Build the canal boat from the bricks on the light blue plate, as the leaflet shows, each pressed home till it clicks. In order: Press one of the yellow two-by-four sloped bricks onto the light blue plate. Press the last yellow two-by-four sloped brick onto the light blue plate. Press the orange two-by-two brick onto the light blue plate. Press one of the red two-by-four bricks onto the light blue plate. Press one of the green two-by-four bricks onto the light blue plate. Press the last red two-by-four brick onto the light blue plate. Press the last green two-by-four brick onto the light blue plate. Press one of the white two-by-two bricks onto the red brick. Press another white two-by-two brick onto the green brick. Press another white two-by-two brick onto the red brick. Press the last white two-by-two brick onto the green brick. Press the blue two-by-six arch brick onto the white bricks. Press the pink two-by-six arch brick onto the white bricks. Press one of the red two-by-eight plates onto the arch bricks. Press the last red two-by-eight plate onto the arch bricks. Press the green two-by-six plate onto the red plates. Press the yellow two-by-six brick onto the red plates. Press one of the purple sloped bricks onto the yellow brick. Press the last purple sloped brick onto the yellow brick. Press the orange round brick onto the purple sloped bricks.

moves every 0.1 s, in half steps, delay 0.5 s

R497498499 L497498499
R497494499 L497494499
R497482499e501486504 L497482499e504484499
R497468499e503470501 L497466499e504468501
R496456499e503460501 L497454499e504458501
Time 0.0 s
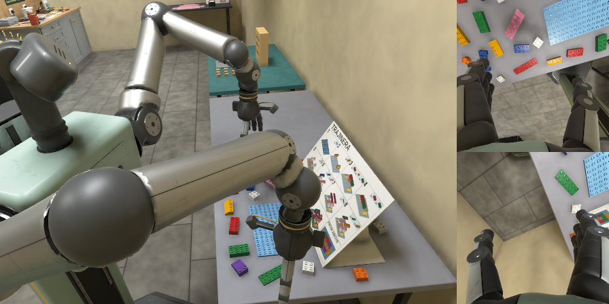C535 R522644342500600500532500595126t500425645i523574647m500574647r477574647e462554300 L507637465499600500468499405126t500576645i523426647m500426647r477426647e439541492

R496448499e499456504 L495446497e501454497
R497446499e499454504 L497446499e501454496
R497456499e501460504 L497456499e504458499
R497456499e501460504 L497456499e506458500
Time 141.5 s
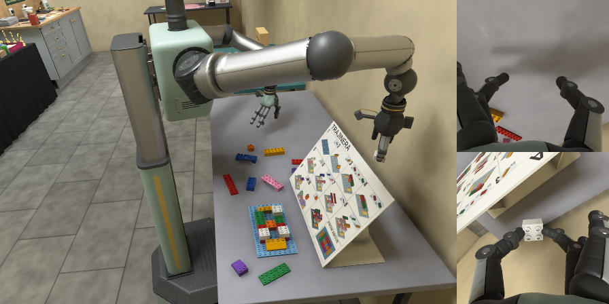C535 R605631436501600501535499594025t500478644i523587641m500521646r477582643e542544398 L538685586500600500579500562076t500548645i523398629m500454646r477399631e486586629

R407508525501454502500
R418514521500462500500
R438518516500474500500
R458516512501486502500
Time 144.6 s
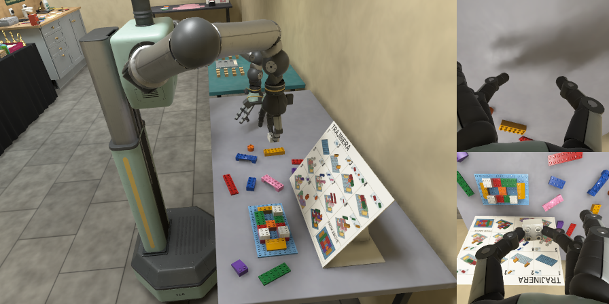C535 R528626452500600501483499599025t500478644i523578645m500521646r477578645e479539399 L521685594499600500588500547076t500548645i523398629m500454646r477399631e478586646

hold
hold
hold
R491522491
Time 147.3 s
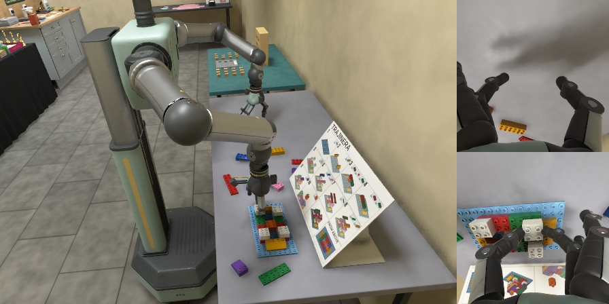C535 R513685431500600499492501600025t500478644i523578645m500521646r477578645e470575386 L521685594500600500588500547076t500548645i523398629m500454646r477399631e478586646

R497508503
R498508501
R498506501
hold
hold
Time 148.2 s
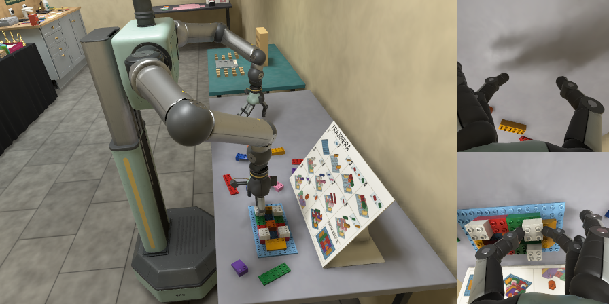C535 R513687431500600499491501600025t500478644i523578645m500521646r477578645e471575386 L521685594500600500588500547076t500548645i523398629m500454646r477399631e478586646

R498508501
R496512501
R494518500
R491520499
R491518499
hold
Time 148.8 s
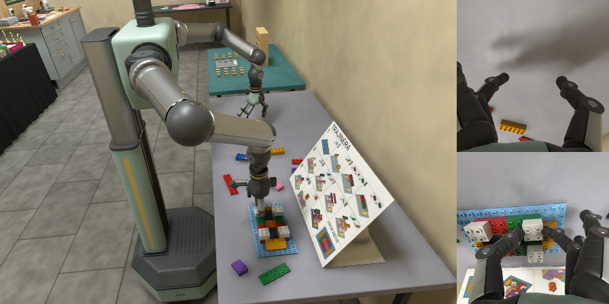C535 R513689431500600499491501600025t500478644i523578645m500521646r477578645e471576386 L521685594500600500588500547076t500548645i523398629m500454646r477399631e478586646

hold
R494510500t500520493m500471488
R496504499t500507498m500489497
R496502501t500499500m500499500
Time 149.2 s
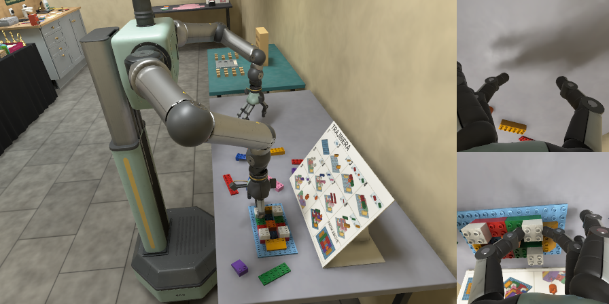C535 R513690431501600499491501600024t500478644i523578645m500520645r477578645e471576386 L521685594500600500588500547076t500548645i523398629m500454646r477399631e478586646

R498500501m500500501
Rm500500499
Rt500500499m500500499
Rt500498500m500502500
Rt500494500i500508496m500506500r500508496
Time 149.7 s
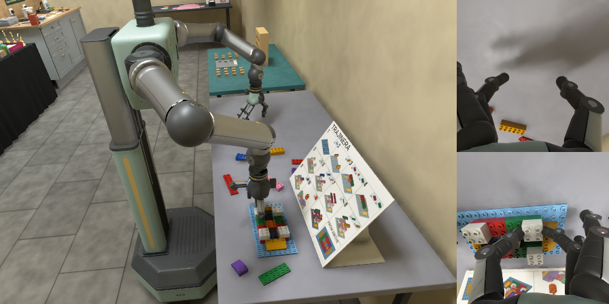C535 R513690431501600499491501600027t500477644i523578645m500521645r477578645e471576387 L521685594500600500588500547076t500548645i523398629m500454646r477399631e478587646

Rt500492501i500514493m500508501r500514492
Rt500494501i500514492m500505501r500516491
R498492501t500497501i500513491r500513491
R498472501t500495501i500511491m500504501r500511492
R497452505500498500500t500493500i500509493m500507500r500504496
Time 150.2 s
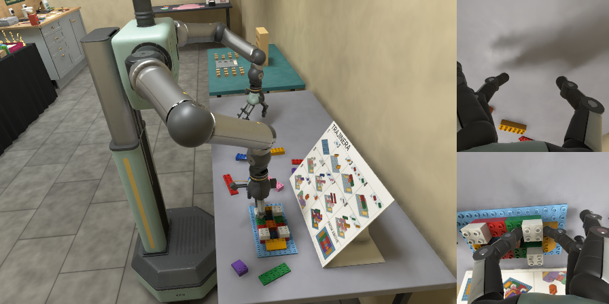C535 R513690431500600499491501600031t500475644i523578645m500524645r477578645e471576387 L521685594500600500588500547076t500548645i523398629m500454646r477399631e478586646

R496454518500494500500t500490500m500510500r500507494
R494466538500486500500t500488500i500503498m500511500r500504496
R494482570500476500500t500488500m500512500
R492494596500466500500t500487500m500512500r500503498e573494543
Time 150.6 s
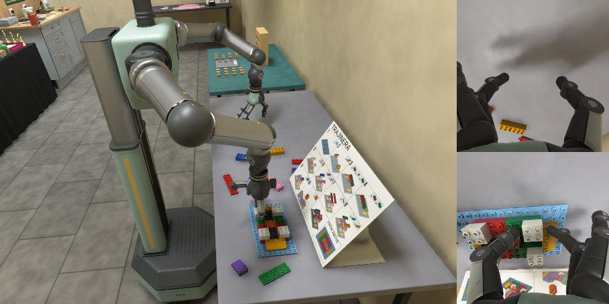C535 R513689431500600499491501600044t500469645i523595635m500530646r477596635e470576386 L521685594500600500588500547076t500548645i523398629m500454646r477399631e478586646

R491500611501460502500t500487500m500512500e589494559
R491500617503458501500t500487500m500512500e589502571
R487504618503458501500t500488500m500512500e587506578
R487504614502460499500t500490500m500509500
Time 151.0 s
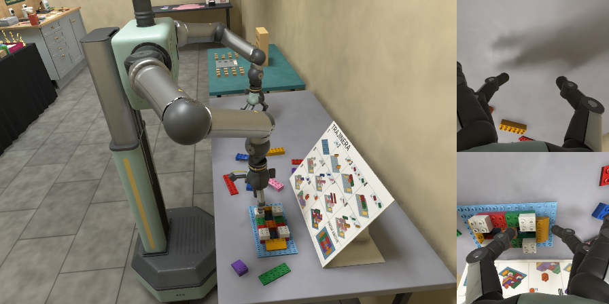C535 R512680437501600499484501599065t500458645i523603629m500541647r477600631e474574388 L521685594500600500588500547076t500548645i523398629m500454646r477399631e478586646

R487504614502460499500
R489506613501460502500
R489504613501458502500e565508611
R489504613502458499500e554506611
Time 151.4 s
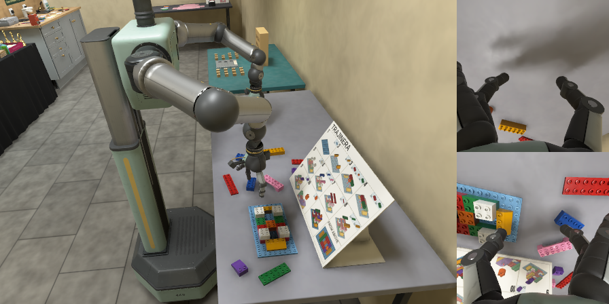C535 R511681461500600500456500590094t500444645i523603629m500556647r477602630e492574402 L521685594500600500588500547076t500548645i523398629m500454646r477399631e478586646

R490504615502458499500e544510614
R489504611503460501500e533512611
R490506602501464502500e524508604
R490510590500468500500
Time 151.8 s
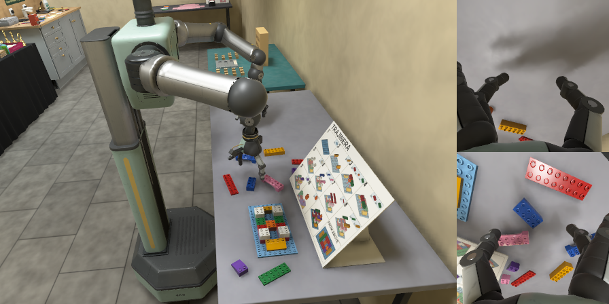C535 R509682486499600500430499572108t500437645i523603629m500562647r477601630e508576425 L521685594500600500588500547076t500548645i523398629m500454646r477399631e478586646

R492518558502478499500
R495524529502488499500
R499516509
hold
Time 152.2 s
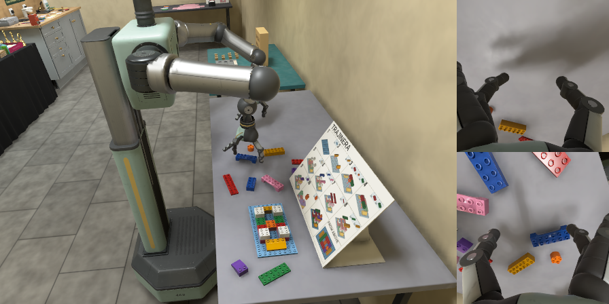C535 R506683514498600500410498544109t500436645i523603629m500562647r477601630e516578450 L521685594500600500588500547076t500548645i523398629m500454646r477399631e478586646

hold
hold
R497500499
hold
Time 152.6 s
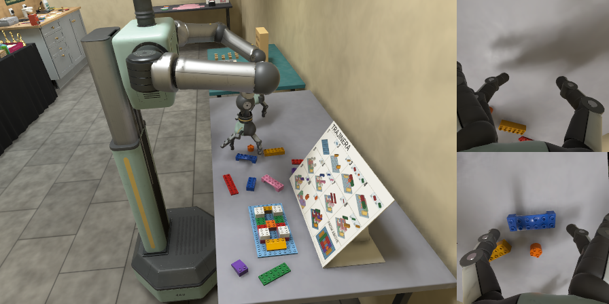C535 R505688523498600500406498533109t500436645i523603629m500562647r477601630e517581459 L521685594500600500588500547076t500548645i523398629m500454646r477399631e478586646

R499500496
R498500494
hold
hold
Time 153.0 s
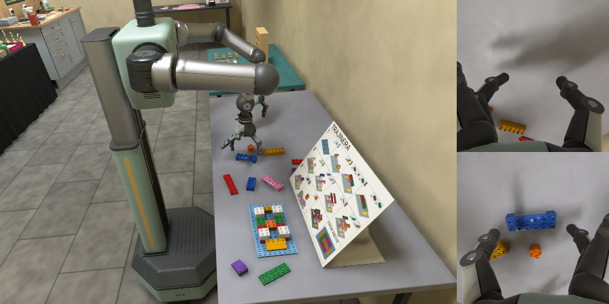C535 R506688523498600501406498533109t500436645i523603629m500562647r477601630e517581459 L521685594500600500588500547076t500548645i523398629m500454646r477399631e478586646

hold
R499518498
R501536497t500503500m500499500
R499538498t500506500m500496500
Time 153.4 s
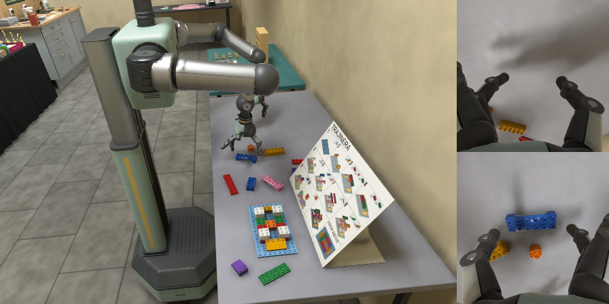C535 R506688523498600501406498533109t500436645i523603629m500562647r477601630e517581459 L521685594500600500588500547076t500548645i523398629m500454646r477399631e478586646

R499530498t500509500m500492500
R499516498t500510500m500490500
Rt500508500m500489500
Rt500504500m500496500
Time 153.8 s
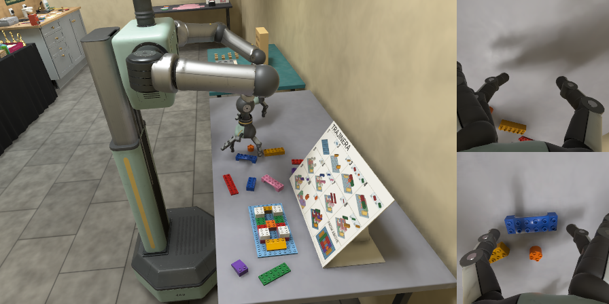C535 R506692523498600500406498533108t500436645i523603629m500562647r477601630e517584459 L521685594500600500588500547076t500548645i523398629m500454646r477399631e478586646

Rt500505501i500499501m500485500r500499500
Rt500517501i500496504m500467498r500497503
Rt500528499i500493506m500454492r500494505
Ri500493506m500457493r500494505
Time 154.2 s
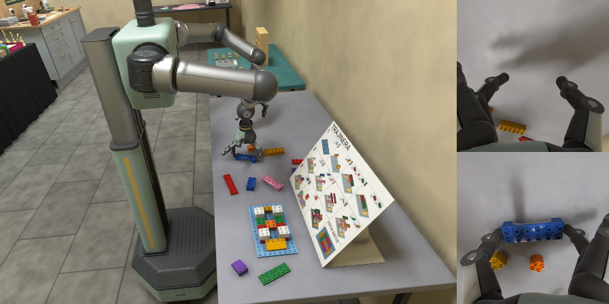C535 R506696523498600501406498533092t500444645i523603629m500554647r477601630e516587460 L521685594500600500588500547076t500548645i523398629m500454646r477399631e478586646

Rt500534497i500493505m500455490r500494505
R500490494500504500500i500493505r500494504
R501472483500510500500i500495504m500454490
R502464461500524500500t500532497i500493504r500497502
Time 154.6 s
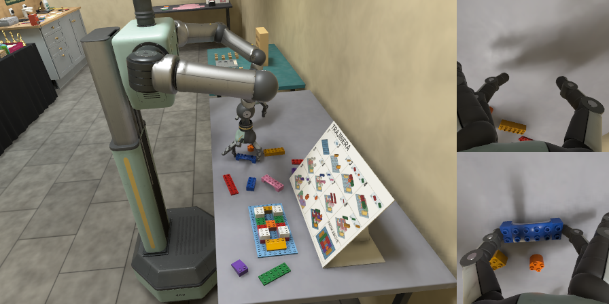C535 R506696523498600501406498533089t500443645i523599632m500550647r477597634e516587460 L521685594500600500588500547076t500548645i523398629m500454646r477399631e478586646

R508468434500544500500i500496502r500495503
R511472414500556500500i500499500e487480411
R512476410500560500500
R513478405500564500500r500497501
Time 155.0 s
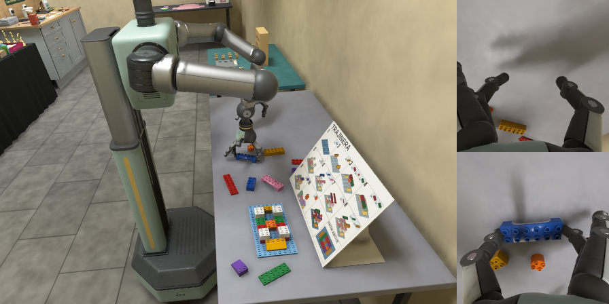C535 R506694521498600500407498537089t500444645i523591638m500551647r477590639e516585458 L521685594500600500588500547076t500548645i523398629m500454646r477399631e478586646

R513480405500564500500
R514482404500564500500r500497501
R514484404498564501500r500496502e456484411
R513486405498564501500r500495502e453484421
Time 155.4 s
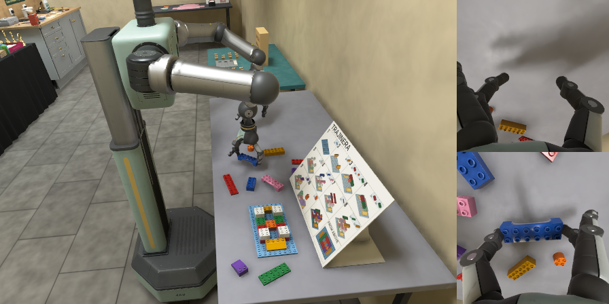C535 R509687505499600501428498569088t500444645i523583643m500551647r477585642e514581439 L521685594500600500588500547076t500548645i523398629m500454646r477399631e478586646

R513486405498564501500e447488423
R513486405500564500500e439492425
R513486407500564500500e439488432
R513488405498564501500
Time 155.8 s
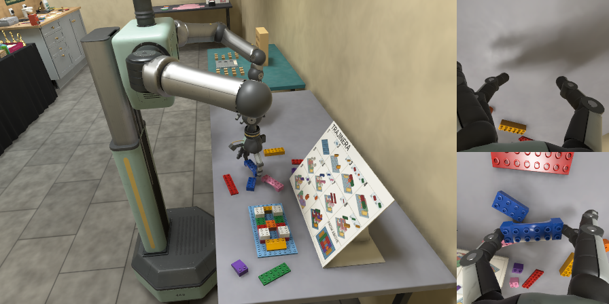C535 R512684484499600502468498595089t500445645i523583643m500551647r477582643e505579418 L521685594500600500588500547076t500548645i523398629m500454646r477399631e478586646

R513488405498564501500
R514488404500564500500
R513492405500564500500
R513492405498564501500
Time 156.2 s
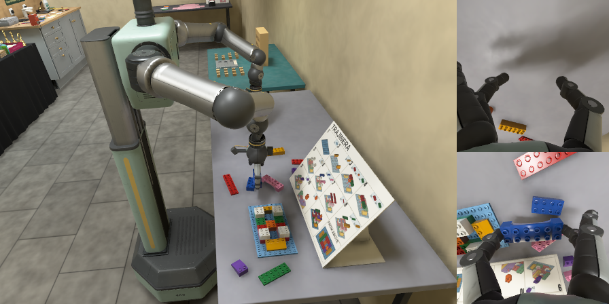C535 R515681464500600502517498599089t500444645i523583643m500551647r477578645e491576401 L521685594500600500588500547076t500548645i523398629m500454646r477399631e478586646

R513492407498564501500
R513494407500564500500
R513496407500564500500
R513496411498560501500
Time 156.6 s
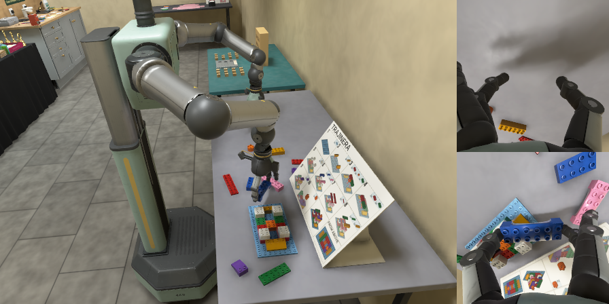C535 R518679443500600502561499579089t500444645i523583643m500551647r477577645e477575390 L521685594500600500588500547076t500548645i523398629m500454646r477399631e478586646

R511498420498554501500e478494491
R508506441499540498500e490498495
R505518465499524498500e500504500
R501518485498512501500e508506504
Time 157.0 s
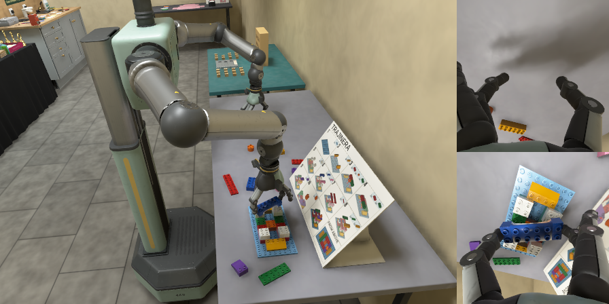C535 R521678422500600502591499541089t500444645i523583643m500551647r477577645e466575384 L521685594500600500588500547076t500548645i523398629m500454646r477399631e478586646

R499508496e505500503
R498500501499500498500
hold
hold
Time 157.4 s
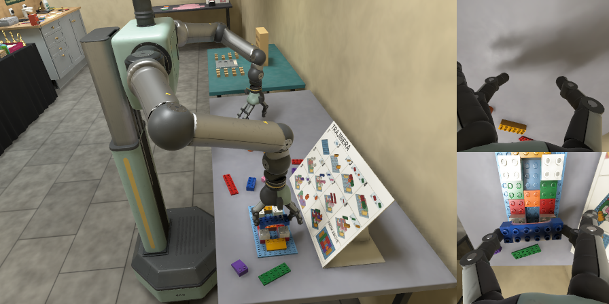C535 R523681408500600501600499510089t500444645i523583643m500551647r477577645e462575382 L521685593500600500588500547076t500548645i523398629m500454646r477399631e478586646

hold
R499498503
R499496504
R499496504
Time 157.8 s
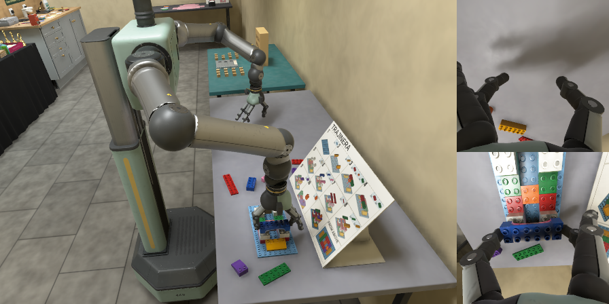C535 R524681407501600501600499509089t500444645i523583643m500551647r477577645e462575382 L521685594500600500588500547076t500548645i523398629m500454646r477399631e478587646

hold
hold
R497504503
R497510503
R498508501500502500500
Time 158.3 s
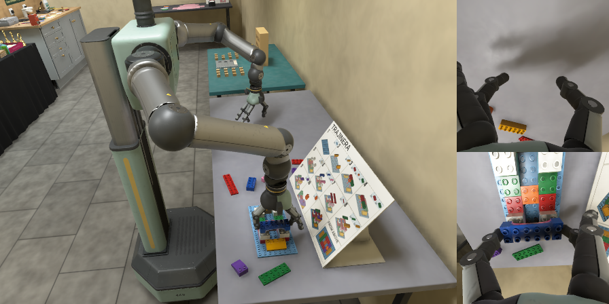C535 R524681408501600501600499509089t500444645i523583643m500551647r477577645e462575382 L521685594500600500588500547076t500548645i523398629m500454646r477399631e478586646

R498504501
R498502501500500500500
hold
hold
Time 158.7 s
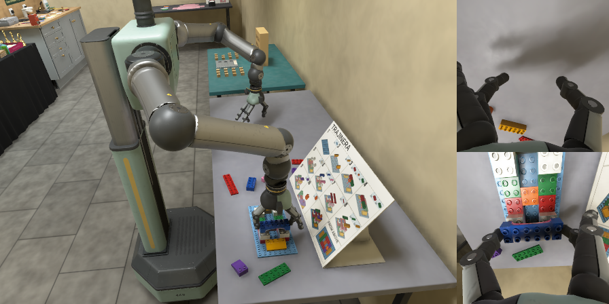C535 R524682408501600501600499509089t500444645i523583643m500551647r477577645e463576383 L521685594500600500588500547076t500548645i523398629m500454646r477399631e478586646

R498500501
R497502499
R497504499
R496506501
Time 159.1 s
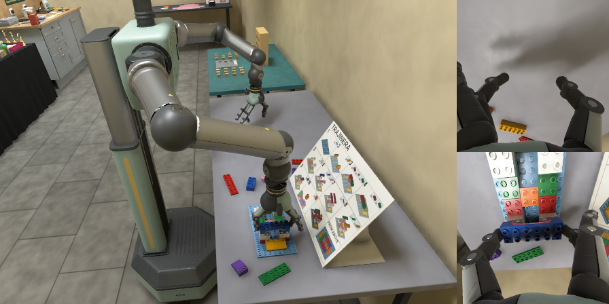C535 R524683408501600501600499509089t500444645i523583643m500551647r477577645e463576383 L521685594500600500588500547076t500548645i523398629m500454646r477399631e478586646

R496510501
R494516500
R491520499
R491518499
hold
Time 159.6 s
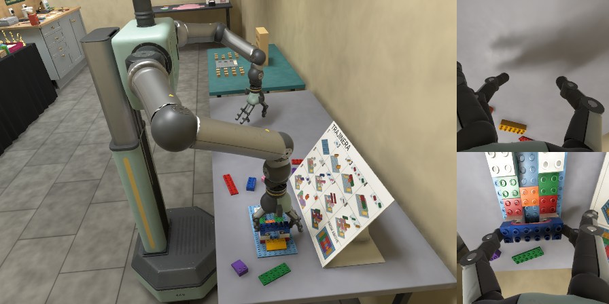C535 R524684408501600501600499509089t500444645i523583643m500551647r477577645e463576383 L521685594500600500588500547076t500548645i523398629m500454646r477399631e478586646

hold
R494510500t500516500i500503498m500474498
R496504501t500499500i500501500m500500501
R498502501
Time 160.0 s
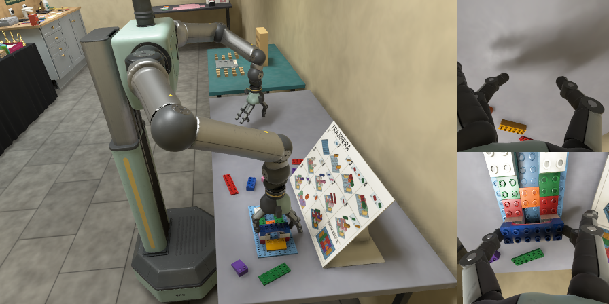C535 R523686408502600501600498509089t500445645i523583643m500552646r477577645e463577383 L521685594500600500588500547076t500548645i523398629m500454646r477399631e478586646

R498500501m500500501
R498496501t500500501
Rt500499501m500501500r500502499
Rt500494501i500504497m500505500r500506497
Rt500491500i500511493m500509499r500513493
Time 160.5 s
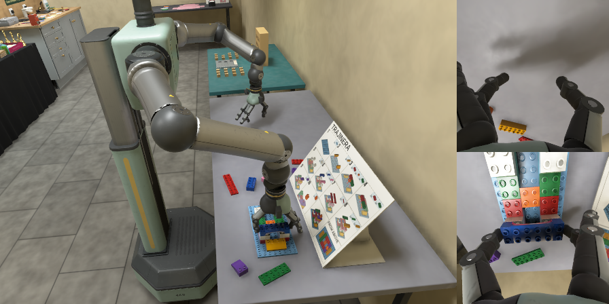C535 R523686408501600501600499509093t500443645i523583644m500554647r477577645e464577383 L521685594500600500588500547076t500548645i523398629m500454646r477399631e478587646

Rt500493500i500511493m500507500r500514492
Rt500497500i500511492r500513492
R499494503i500507494r500510493
R499472503500498500500i500507494r500509494
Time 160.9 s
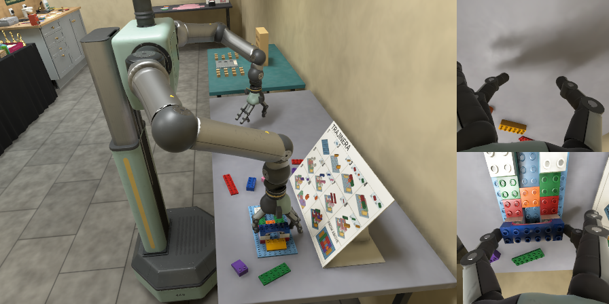C535 R523685408501600501600499509100t500440645i523586642m500557647r477581643e464577383 L521685594500600500588500547076t500548645i523398629m500454646r477399631e478586646

R498450507500494500500t500501500i500507494r500507495
R501452521500482500500i500507494
R501464542500466500500i500504496
R506480563500446500500i500501499
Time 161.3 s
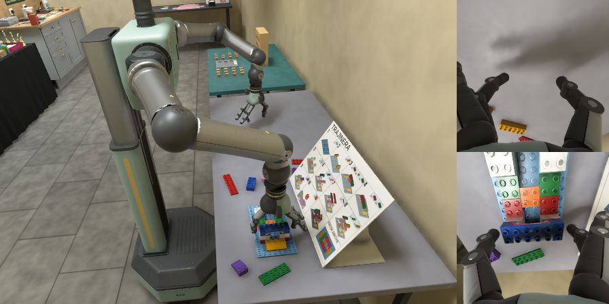C535 R523685408501600501600499509111t500434645i523596635m500563647r477595635e464577383 L521685594500600500588500547076t500548645i523398629m500454646r477399631e478586646

R507494578500430500500r500501499e547492520
R507504584500424500500
R507508584500424500500
R503510583500426500500r500502498
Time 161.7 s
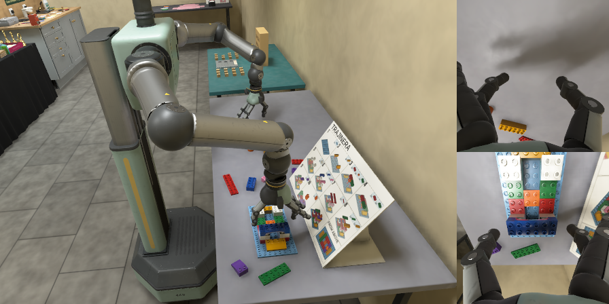C535 R524676412501600501597499522110t500435645i523602630m500563647r477602630e463575383 L521685593500600500588500547076t500548645i523398629m500454646r477399631e478586646

R505510585502426499500
R505510585502424499500e563500544
R507510584499424498500e565498550
R507510584499426498500e562500553
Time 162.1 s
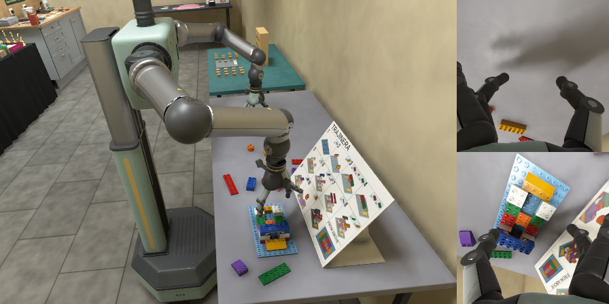C535 R526677430500600501571499570109t500436645i523602629m500563647r477601631e474574388 L521685594500600500588500547076t500548645i523398629m500454646r477399631e478586646

R505510585502424499500e561504558
R507510584502424499500e558502561
R506512582502426499500
R504512577500430500500
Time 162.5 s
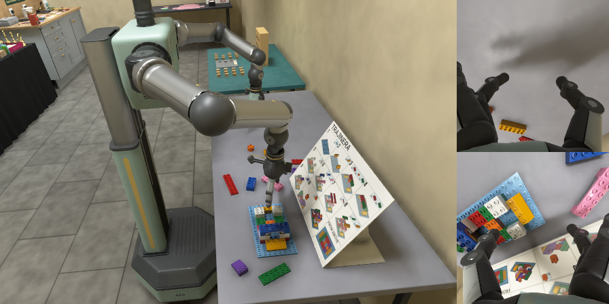C535 R528679448500600501522499598109t500436645i523602629m500563647r477601631e486574397 L521685594500600500588500547076t500548645i523398629m500454646r477399631e478586646

R504516568500440500500
R503522547502458499500
R501526523502478499500
R498518507
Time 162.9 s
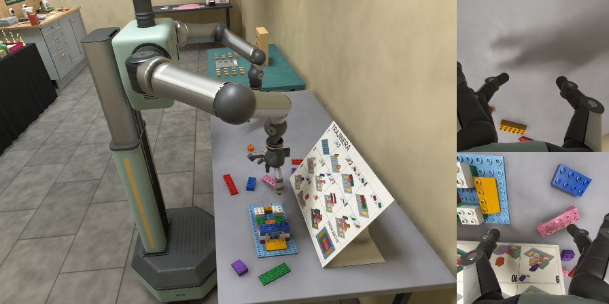C535 R529682467499600501465498594109t500436645i523602629m500563647r477601631e499575409 L521685594500600500588500547076t500548645i523398629m500454646r477399631e478587646

hold
R498498501500500500500
hold
R498502501 Le504492494
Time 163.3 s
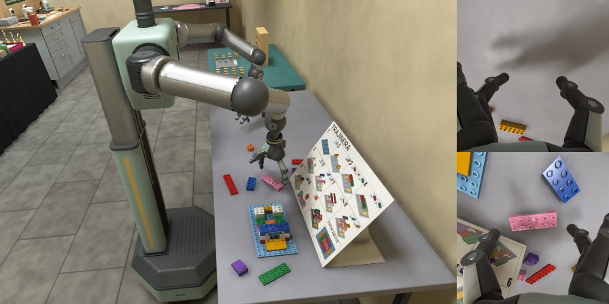C535 R530687477498600501436498577109t500436645i523602629m500563647r477601631e505577419 L521685594500600500588500547076t500548645i523398629m500454646r477399631e478587646

R499518498
R499534498501500497500t500501500m500499500r500502498
R497538497t500505500m500496500
R499528498t500508500m500492500
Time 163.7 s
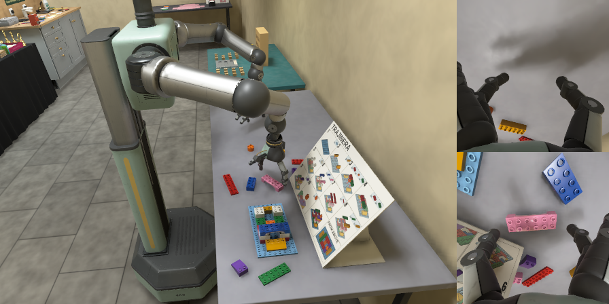C535 R530688478498600501436498577109t500436645i523602629m500563647r477601631e505578419 L521685594500600500588500547076t500548645i523398629m500454646r477399631e478587646

R497514499t500510500m500490500
Rt500509500m500489500
R498498501m500489500
Rt500500501m500492501r500502498
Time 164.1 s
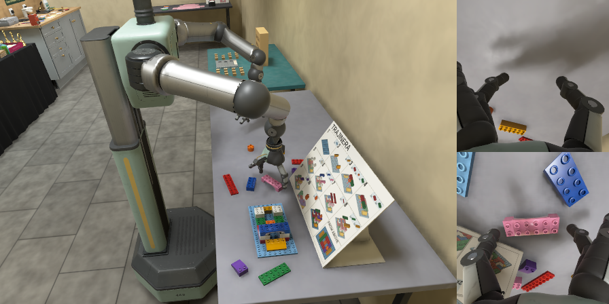C535 R530694478499600501436498577107t500437645i523602629m500561647r477601631e506580421 L521685594500600500588500547076t500548645i523398629m500454646r477399631e478586646

Rt500512501i500496503m500474499r500499501
Rt500525500i500494505m500459494r500496503
Rt500529499i500494505m500457492r500494505
Rt500534497i500494505m500455490r500493505
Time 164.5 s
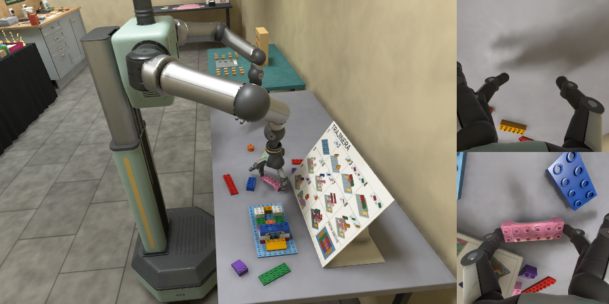C535 R530696478499600502436498577092t500444645i523602629m500554647r477600631e506582421 L521685594500600500588500547076t500548645i523398629m500454646r477399631e478586646

R499500498i500494505m500454490r500494505
R499500496i500493505r500494504
Rt500532497i500493504r500494504
hold
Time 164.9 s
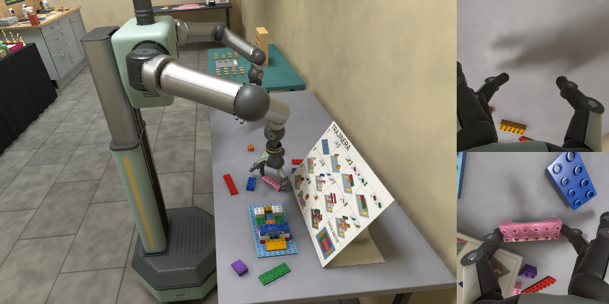C535 R530696478499600501436498577089t500443646i523597634m500550647r477596635e506582421 L521685594500600500588500547076t500548645i523398629m500454646r477399631e478586646

Ri500495503r500496502
Ri500493504
R497486497r500497501
R496464495500498500500i500496502r500496502
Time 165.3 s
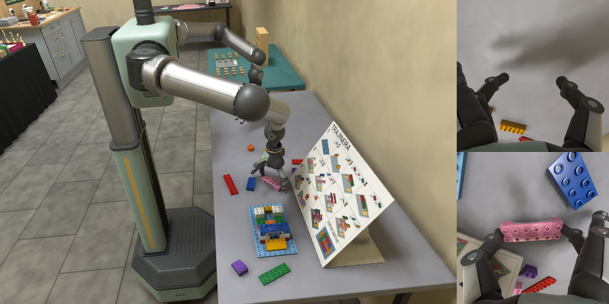C535 R530696477499600501436499577089t500444645i523589640m500550647r477589640e506582421 L521685594500600500588500547076t500548645i523398629m500454646r477399631e478586646

R495452485500490500500i500498501r500495502
R490454463500478500500
R486462439500464500500i500498500r500496502
R482470422500452500500e463466447
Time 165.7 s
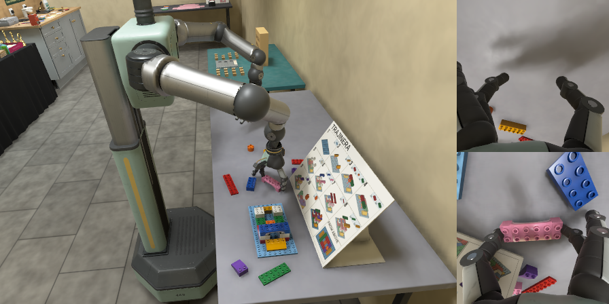C535 R530695477499600501436499577089t500444645i523582644m500550647r477584642e505581420 L521685594500600500588500547076t500548645i523398629m500454646r477399631e478586646

R480474410498446501500i500498501
R480476408498446501500
R480476410500444500500
R478476410500444500500e434498442
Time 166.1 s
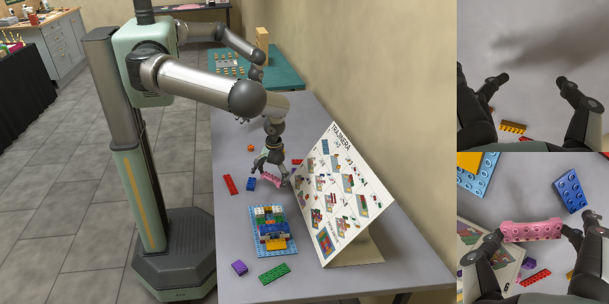C535 R529686470499600501424499565089t500444645i523580644m500550647r477579644e501575413 L521685594500600500588500547076t500548645i523398629m500454646r477399631e478586646

R480480416498448501500
R482488422498452501500
R487500443500464500500
R492514469499480498500
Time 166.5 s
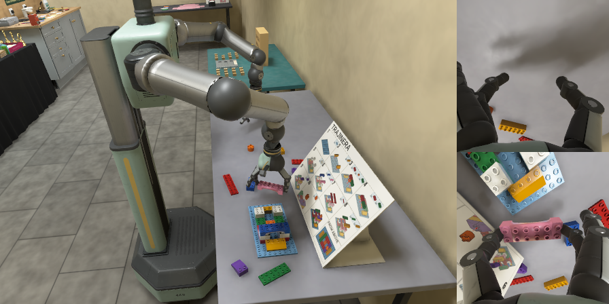C535 R525680450499600500404499529089t500444645i523578645m500550647r477578645e489569399 L521685594500600500588500547076t500548645i523398629m500454646r477399631e478586646

R495518485497490499500
hold
hold
R498498501500500500500
